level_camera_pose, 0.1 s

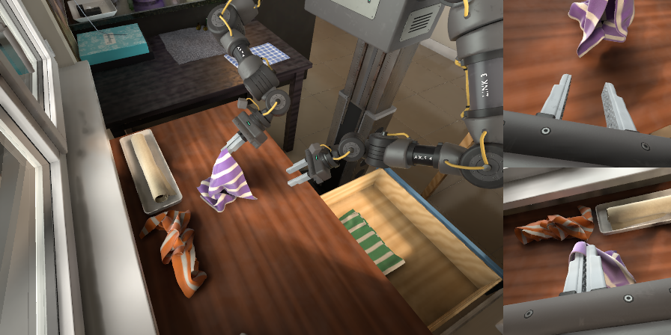R -82 611 592, -74 52 -42, -50 -1 87, 2. L 121 704 566, -77 64 -1, -1 0 100, 41. Camera 1606, -1 76 65, 100 1 0
R479653398426552458450499587002 L530676392423564499499500600041

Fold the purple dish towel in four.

R476656396430555454444499583000
